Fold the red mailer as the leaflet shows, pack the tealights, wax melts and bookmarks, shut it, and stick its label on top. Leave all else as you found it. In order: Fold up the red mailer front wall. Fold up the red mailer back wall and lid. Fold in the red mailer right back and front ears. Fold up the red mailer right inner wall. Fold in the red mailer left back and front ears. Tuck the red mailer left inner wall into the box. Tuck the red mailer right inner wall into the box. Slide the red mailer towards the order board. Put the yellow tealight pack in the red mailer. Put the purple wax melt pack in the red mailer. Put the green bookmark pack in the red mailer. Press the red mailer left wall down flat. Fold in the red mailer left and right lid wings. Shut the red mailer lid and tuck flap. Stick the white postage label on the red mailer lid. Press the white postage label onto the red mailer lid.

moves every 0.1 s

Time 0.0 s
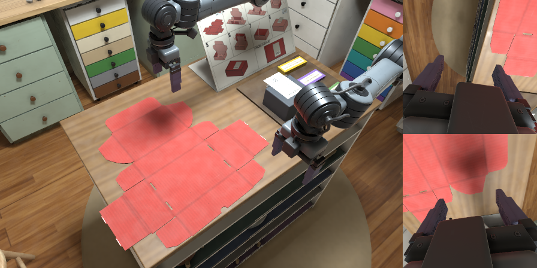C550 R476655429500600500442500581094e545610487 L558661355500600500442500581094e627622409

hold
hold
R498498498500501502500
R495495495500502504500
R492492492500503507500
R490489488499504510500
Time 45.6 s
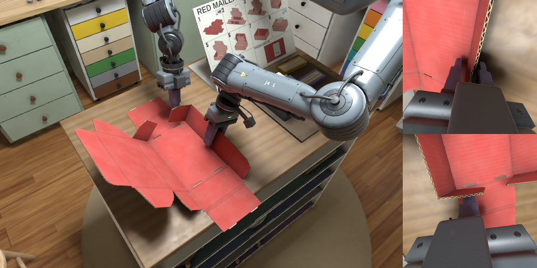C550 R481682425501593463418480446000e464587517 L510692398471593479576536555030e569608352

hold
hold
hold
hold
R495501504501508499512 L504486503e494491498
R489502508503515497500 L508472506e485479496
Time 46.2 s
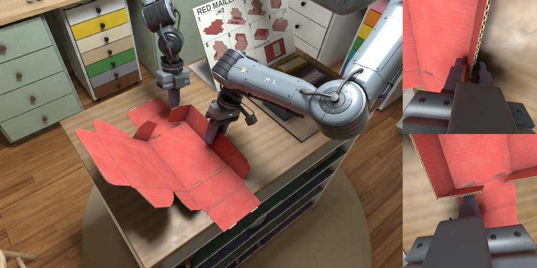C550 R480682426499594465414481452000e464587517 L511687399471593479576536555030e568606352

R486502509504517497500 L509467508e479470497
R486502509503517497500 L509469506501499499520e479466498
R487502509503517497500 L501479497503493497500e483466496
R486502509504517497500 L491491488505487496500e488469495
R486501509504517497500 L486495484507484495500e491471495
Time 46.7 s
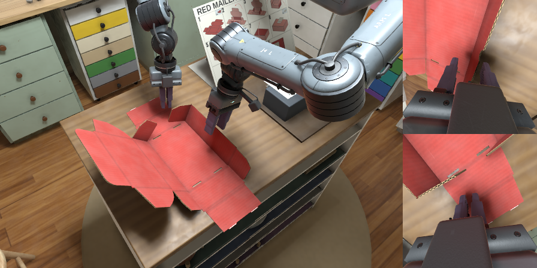C550 R472683431495596472402489482012e464587518 L511676398477595481569530566050e559590350

R487501509503517497500 L486495484508483495500e493471495
R487502509503517497500 L486495484508484495500e494473497
R487502509504517497500 L486495484507484495500e494476499
R488502509504517497500 L486495484507484495500e495480500
R488502510503517497500 L485495485507484495500e498488499
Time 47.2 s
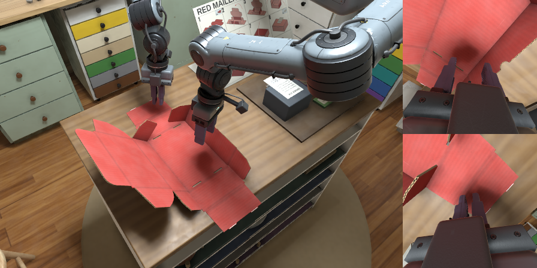C550 R465684435493598480401495511012e464587518 L504674390490599488549515586050e555576348

R487502509503517497500 L485496485508484495500
R487502510504517497500 L486499485507484495500
R488501509504516497500 L488514486506486496500
R488501509503516497500 L491531491505489497500
R488502510503517496500 L496544495
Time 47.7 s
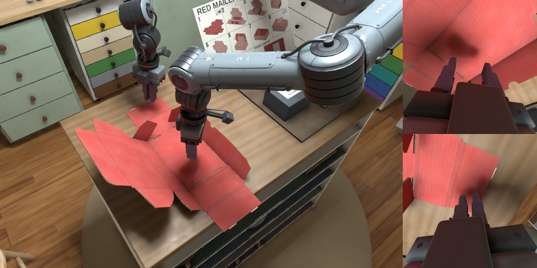C550 R458685441494599489410499544012e464588517 L497682382500600500524500597050e555580350

R488502510504517496500 L498548498
R488502509504517497500 L500538500500500500500
R488502509504517497500 L500524500
R488502509503517497500 L500511500
R488503509503517497500
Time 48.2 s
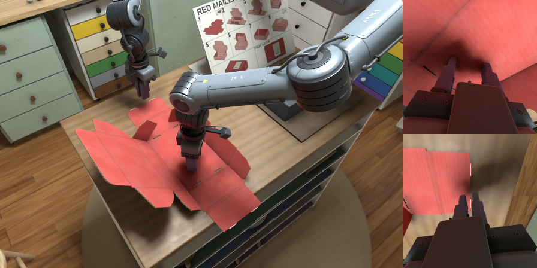C550 R451686446498600497429501571012e465589515 L496695382501600500524500597050e554589355

R489512509503515498500e500503492
R491519506503512498500
R495514504
R499504502500502500500
hold
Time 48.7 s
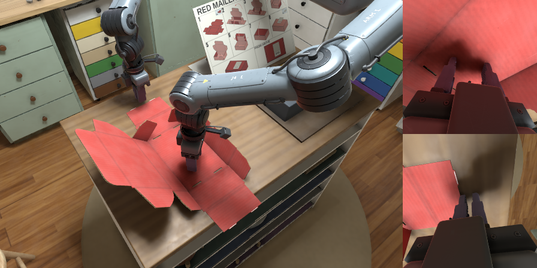C550 R448692448500600500441500581012e465591512 L496695382500600500524500597050e554589355

R500500501500500500500
R500500500
R500501500
R499508501
R499515502
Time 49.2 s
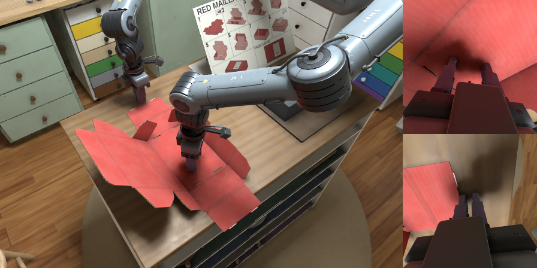C550 R448695448500600500441500580012e465592512 L496695382500600500524500597050e554589355

R502512498
R505504494
R506503493
hold
R504500495
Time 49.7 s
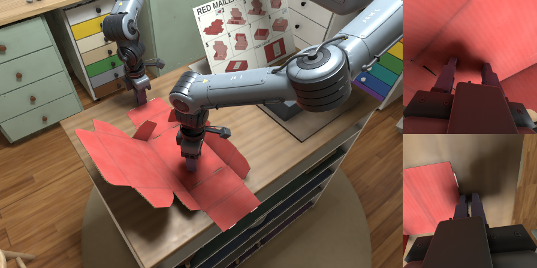C550 R449696447500600501441499581011e466593510 L496695382501600500523500597050e554589355

R504496495
R505488494497499498500 L500506500
R506482492494499496500
R507481490494500495500
R509482487494500495500
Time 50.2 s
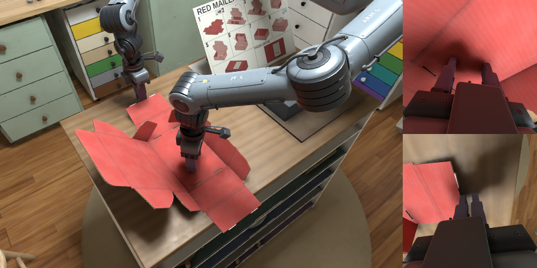C550 R450689446503600496441505580010e465591513 L496695382500600500523500597050e554589355

R511483484494500496500
R513485483494499496500
R515489481494499496500
R516493480493500496500
R514503483490500493500
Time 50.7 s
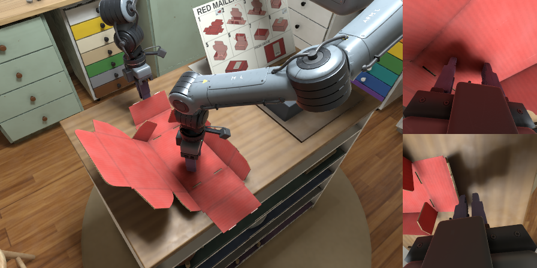C550 R456682437511598485442519579011e465589515 L496695382500600500523500597050e554589355

R509510490487500490500e504506512
R506514494485499489500
R505514495485499489500
R505514494485500489500
R505511494485501490521
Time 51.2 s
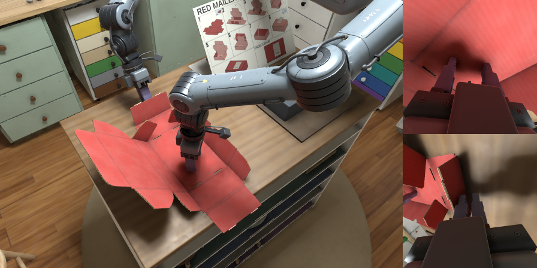C550 R458689434530587460448550569011e468595521 L496695382500600500523500597050e554589355

R506498491488501497500
R506483488492502504526
R509478482494503507500
R511480478495503507500
R514484476495502506500
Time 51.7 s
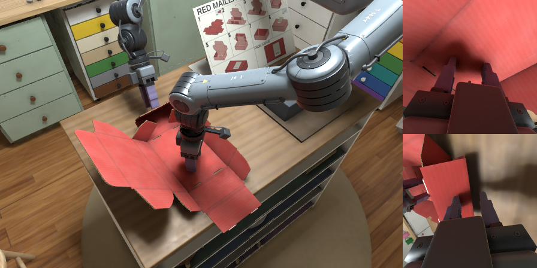C550 R463681426522582447447555564037e470595528 L496695382500600500523500597050e554589355

R515488474496502504500
R517493474497502503500
R515498478e498504489
R500500498500501502500
R484501521
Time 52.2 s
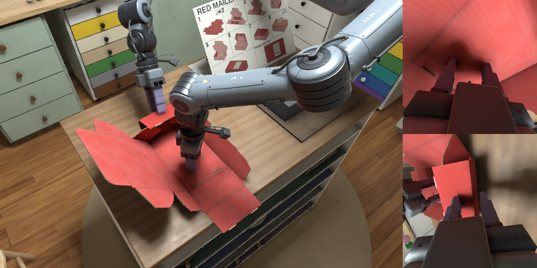C550 R467677419518581444445556563038e470596527 L496695382500600500523500597050e554589355

R476504532
R475509533
R476514532
R478514531 L501503501500500500460
R483492528501499501500 L501485501500500500460
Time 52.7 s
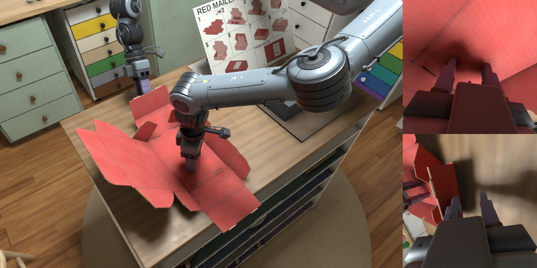C550 R454682437518581444445555563037e472594536 L496694382500600500523500597050e554589355

R487467524501498502500 L502464501500500500460
R491459514504494505500e496474511 L501451497500500501500
R498464504507489508500e492478498 L505452493502500502460
R503471495508487509500 L514460484505500505470
R507479491509487509512 L522469475507499508500
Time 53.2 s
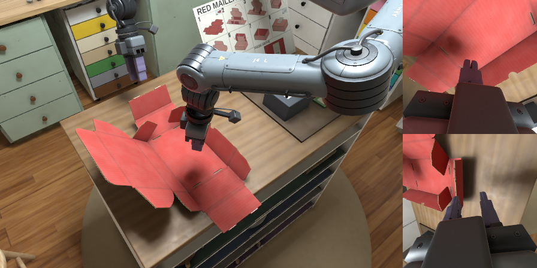C550 R452663441515588455429541557037e469583539 L500671378494600505523497597000e562578343

R513488484509486509500 L528479469509499511500
R517497478509485508500 L528485467511499512500
R522505472509485507500 L527490466511498512500e573498469
R524510469509486507500 L522493466511498512500e567499479
R525511468509486507500 L512502467512499512500e555504488
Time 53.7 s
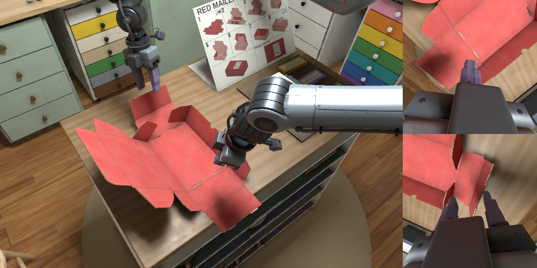C550 R463664427511596474411522541049e463583519 L514664359471593523522483596000e598576324

R526512468509485506500 L501512467513499512500
R525511468509485506500e498494440 L491521467514498512500
R525511467509485506500e501483436 L484525466514498511500
R523511468509486507500e507484435 L480527467513498511500
R523515470509486507500e514489435 L481526470512499510500
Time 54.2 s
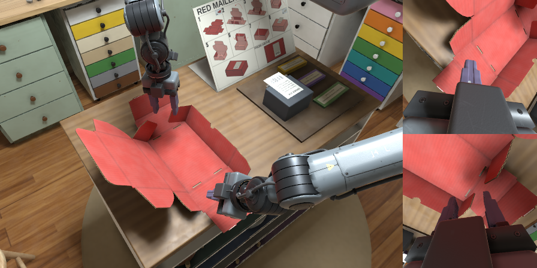C550 R476670409504600493401505516049e464579486 L507676341453576544525464590000e606585324

R520527476507489505500e517498446 L489517482508499506500
R514539482505492504500e519510460 L496506494
R507548491e518525474 L499501500
R503549496e515531489
R500539501500500500500
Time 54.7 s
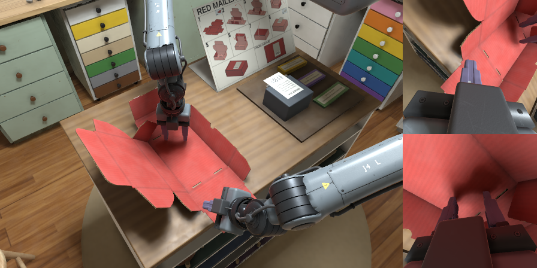C550 R482693403500600501400500506049e473587466 L505679338450573547526461588000e603589326

R500524501
R499511500
hold
hold
hold
L488511490
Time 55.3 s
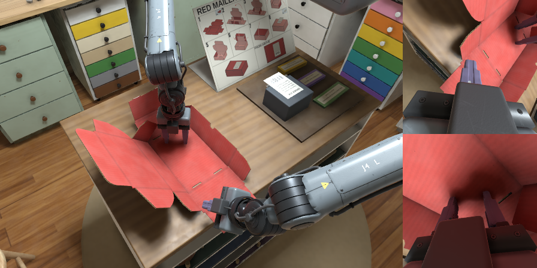C550 R482695403500600501400500506049e475590466 L505679338450573547526461588000e603589326

L476522481
L471526482
L472524486500500500500
L471515505
L475506523499500500500
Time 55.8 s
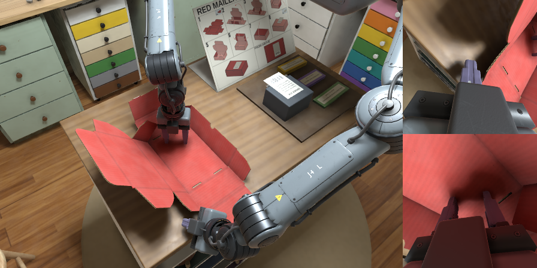C550 R482695403500600501400500506049e475590466 L490691333450572548526460588000e580596337

L494499524496499499500
L513493516494499498500
L523490512493499497500
L522490515493499497500e532487483
L518491517491498499500e529489486
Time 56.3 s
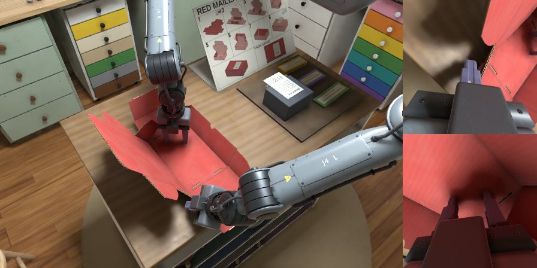C550 R482695403500600501400500506049e475590466 L495688343452579539524469592000e592593330

L513491519490497501500e525493490
L509492522489496502500e519496494
L504493523487496502500
L500495524485496502500
L496498524484496501500
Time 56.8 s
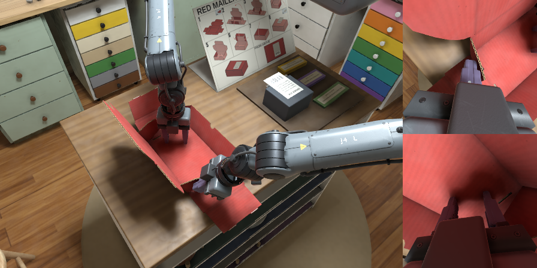C550 R482695403500600501400500506049e475590466 L498684354447584515517493598000e600591327

L492501523485496499500
L489504522486496498500
L485507519487497497500
L481510515489497496500
L478512509492498497500e465507518
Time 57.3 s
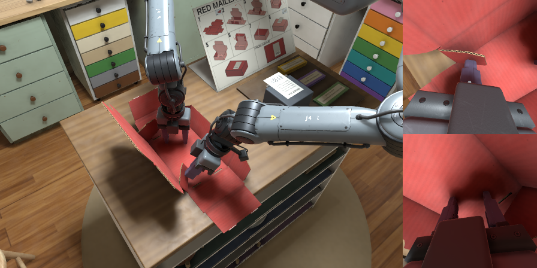C550 R482695403500600501400500506049e475590466 L492686365450586490510517598000e586596334

L480511504496499498500e473504515
L499501495502500500500
L519490489508502502500
L528486481510503499500
L525486478509503495500
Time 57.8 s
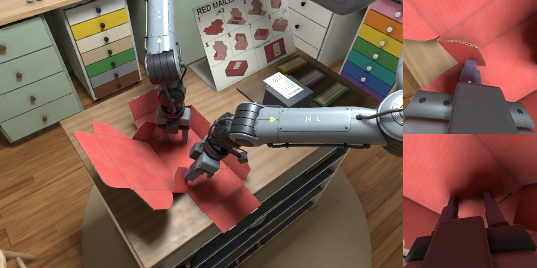C550 R482695403500600501400500506049e475590466 L494685362451587495512512599000e589594331

L524491478506501490500
L528497481503500486500e501485494
L537501492500500488500e506488494
L548504501497500491500
L554507506496499492500
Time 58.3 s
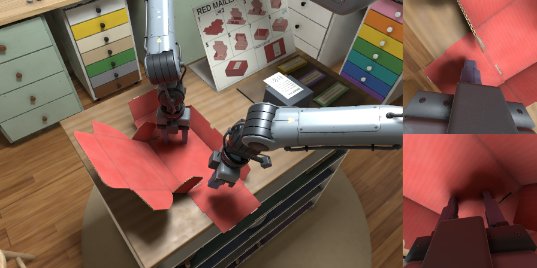C550 R481695403500600500400500506049e475590466 L512684355469595499514506599000e596587327

L552506509496499493500
L550507514497500493500
L547507520498500494500e513500498
L544507527500500494500
L537507531501500494500
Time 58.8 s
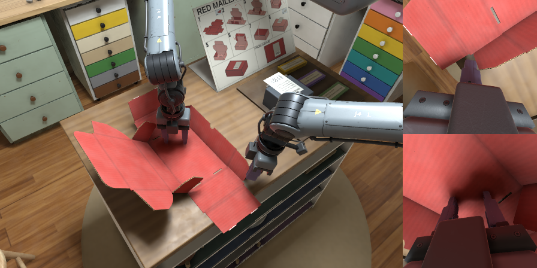C550 R481695403500600500400500506049e475590466 L539687364480598494514509599000e606588325

L514506536
L491503537501500498500
L481497515502500501500
L481493492503500504500e503493496
L483491481504501506500e514488493
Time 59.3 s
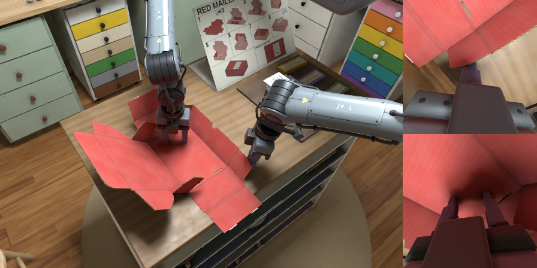C550 R481695402500600500400500506049e475590466 L537687375481598497514505599000e600591327

L481491482505501507500
L478491486506500508500
L475491491506501508500
L473492498507501509500
L472494504509501509500
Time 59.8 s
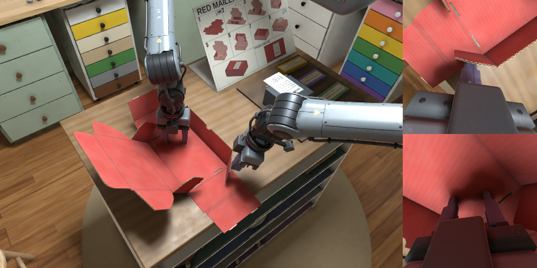C550 R481695402500600500400500506049e475590466 L524682369467594509516496599000e606589325

L476498512509501507500
L478500518507501505500
L483504522506501503500
L488506523505501503500e488508505
L494508525504501502500
